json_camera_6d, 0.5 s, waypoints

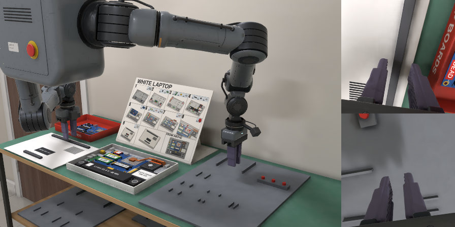R 221 167 1462, 2 96 29, -62 24 -75, 20. L -442 92 1841, 1 95 30, 64 -24 73, 32. Base. Camera 671, -2 -95 -30
{"right": {"position": [0.221, 0.167, 1.462], "rotation": [0.786, 0.169, -0.595, -0.618, 0.242, -0.748], "gripper": 0.020}, "left": {"position": [-0.442, 0.092, 1.841], "rotation": [-0.768, -0.182, 0.614, 0.640, -0.237, 0.731], "gripper": 0.032}, "base": [0.000, 0.000, 0.000]}

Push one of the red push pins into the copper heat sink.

{"right": {"position": [0.312, 0.187, 1.433], "rotation": [0.785, 0.167, -0.597, -0.619, 0.244, -0.747], "gripper": 0.020}, "left": {"position": [-0.443, 0.092, 1.841], "rotation": [-0.768, -0.182, 0.614, 0.640, -0.237, 0.731], "gripper": 0.032}, "base": [0.000, 0.000, 0.000]}
